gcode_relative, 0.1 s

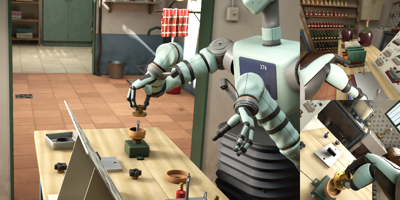R 551 -98 173, 2 1 -100, 95 -30 1, 15, tips 13 23 105, 18 50 105, 3 51 105. L 574 375 191, 71 -7 -70, -10 -100 0, 81, tips 13 10 103, 18 -89 104, 3 -90 105. Base. Camera 1382 1291 571, -52 -83 -23, -85 52 5

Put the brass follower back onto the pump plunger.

T1 G91 G1 X-1.3 Y-3.0 Z-4.7 A0.1 B0.0 C-0.3 S0.2
